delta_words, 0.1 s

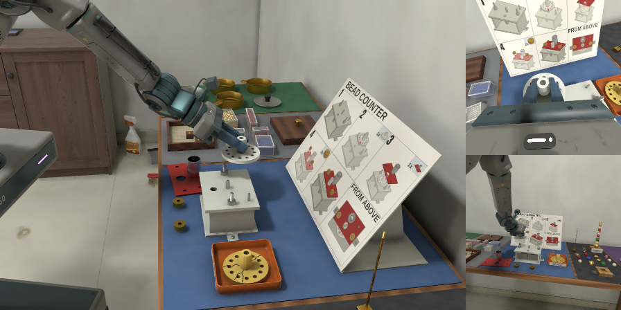R 32 482 915, 83 56 -3, -4 0 -100, 23. Camera 636, 1 49 87, 100 -2 0

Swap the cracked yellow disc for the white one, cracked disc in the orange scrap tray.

R left 20 down 7 near 49 cw 3 close 10
